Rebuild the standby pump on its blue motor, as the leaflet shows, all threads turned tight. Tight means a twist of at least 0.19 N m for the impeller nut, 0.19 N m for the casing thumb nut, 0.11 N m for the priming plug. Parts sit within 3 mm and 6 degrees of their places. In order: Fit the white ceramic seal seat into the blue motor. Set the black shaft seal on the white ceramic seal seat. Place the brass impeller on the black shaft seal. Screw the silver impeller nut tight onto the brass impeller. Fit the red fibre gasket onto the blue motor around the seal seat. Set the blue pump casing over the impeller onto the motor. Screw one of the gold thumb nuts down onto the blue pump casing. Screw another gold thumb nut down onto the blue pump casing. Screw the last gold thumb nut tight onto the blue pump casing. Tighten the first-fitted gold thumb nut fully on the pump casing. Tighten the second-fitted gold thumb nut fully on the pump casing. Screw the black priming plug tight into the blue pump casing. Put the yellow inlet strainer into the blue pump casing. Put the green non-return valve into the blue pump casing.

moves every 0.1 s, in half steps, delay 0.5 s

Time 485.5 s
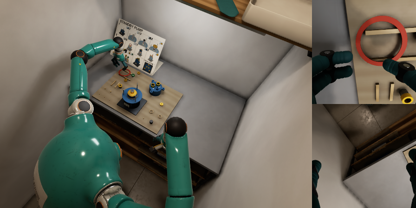C555 R532697323500600501451499587126t500425646i512574647m488574647e531662252 L460772519500600500585500448035t500531630i512480630m488478630e412702462

Lt500495500
Lt500500499i500502499m500502499
L500502500t500501500i500501500m500500501
L500520500t500499500i500500501m500500501e506496499
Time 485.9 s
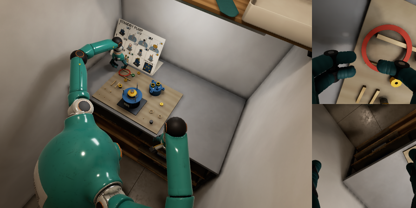C555 R532697323500600501451499587126t500425646i512574647m488574647e531662252 L458772519500600500598500480025t500524629i512482631m488482630e411702462

L498540499i500499500m500499500e509504505
L500544500
L500540500
L502532501
L500524500
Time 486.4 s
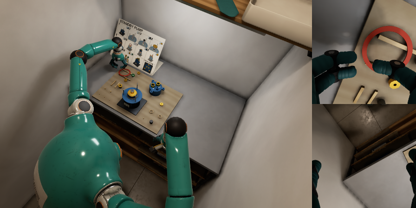C555 R532697323500600501451499587126t500425646i512574647m488574647e531662252 L458773519500600500598500481021t500521629i512483630m488483630e411702462

L500512500
hold
hold
Lt500495500i500505500m500505500
